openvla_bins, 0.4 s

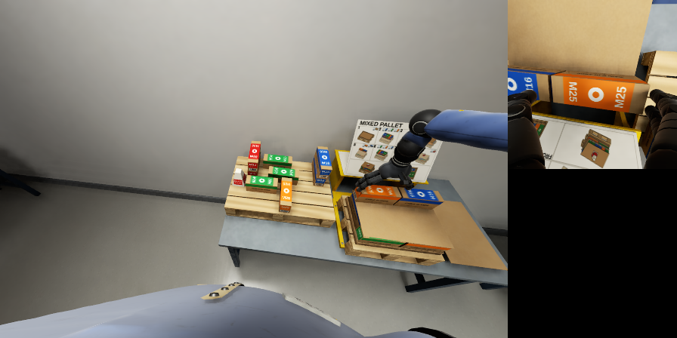R 610 88 845, 16 64 75, -98 1 20, 152, tips 0 -105 168, 15 105 168, -15 104 169. Base. Camera 993, -1 -64 -77

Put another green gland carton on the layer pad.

128 117 114 128 128 128 255 128 125 127 128 129 128 128 129 127 128 128 128
